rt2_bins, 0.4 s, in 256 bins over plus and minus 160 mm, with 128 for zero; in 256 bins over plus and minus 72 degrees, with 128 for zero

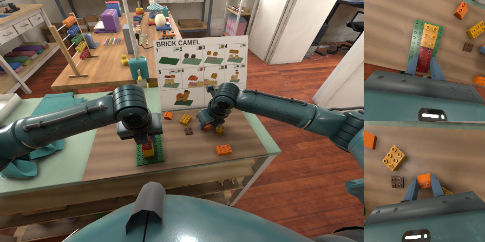R 505 -180 747, 34 10 -94, 29 -96 1, 31. L 424 50 814, 32 1 -95, 3 -100 0, 31. Base. Camera 108 -14 1206, 68 -12 -72, -17 -99 0

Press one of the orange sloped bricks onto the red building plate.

0 128 128 128 128 128 128 255 129 127 125 128 128 128 255 128 128 128
